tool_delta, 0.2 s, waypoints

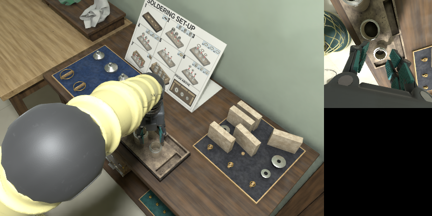R -32 851 542, 0 100 0, 100 0 9, 53. Camera 977, 0 79 61, 100 0 0

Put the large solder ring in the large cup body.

R531476490500500502505
